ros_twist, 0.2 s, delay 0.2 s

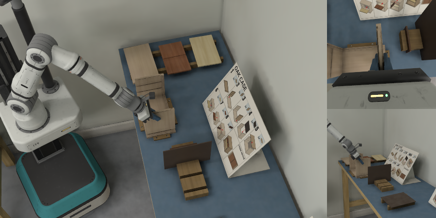R 441 475 137, 20 54 -82, 94 -33 1, 12. Base. Camera 1408 -20 1680, -52 28 -81, 53 85 -4

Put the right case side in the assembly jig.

twist: {linear: {x: -0.003, y: -0.002, z: -0.016}, angular: {x: 0.00, y: 0.00, z: 0.00}}
gripper: {position: 0.000}
cmd_vel: {linear: {x: 0.000, y: 0.000}, angular: {z: 0.00}}
